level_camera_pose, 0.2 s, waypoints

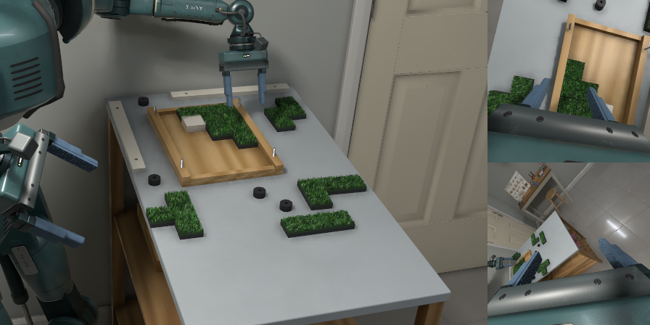R -175 633 897, 77 59 25, -2 40 -92, 110. L 70 903 1738, 13 91 -40, -95 0 -32, 71. Base. Camera 1001, 4 53 85, 100 -7 0
R456658474577559525498540408110 L518726685513591460405500468071 B500500500

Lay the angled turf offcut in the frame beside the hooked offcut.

L527727670513591460405500470071
